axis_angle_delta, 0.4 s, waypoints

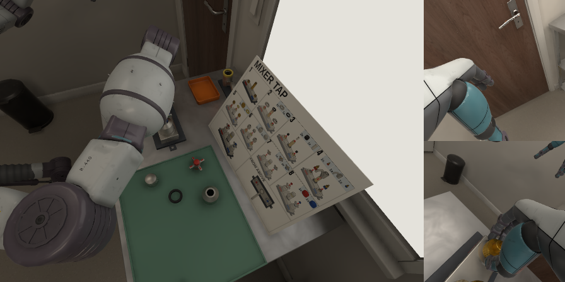R 728 -8 76, 2 1 -100, -24 97 0, 30, tips 21 33 153, 34 83 155, 8 84 155. L 706 475 205, 0 0 -100, -100 0 0, 119, tips 22 14 152, 30 -130 154, 6 -130 154. Base. Camera 691 -611 618, 23 47 -85, 91 -41 2

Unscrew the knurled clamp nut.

right position: 0.0 0.0 0.0; rotation: -0.03 0.02 1.00 13.0; gripper: 1.5; thumb: 0.2 2.8 -1.0; index: -0.2 -1.6 -0.5; middle: 0.0 -1.5 -0.6
left position: 0.0 0.0 0.0; rotation: -0.99 -0.01 -0.15 0.1
base: 0.0 0.0 0.0
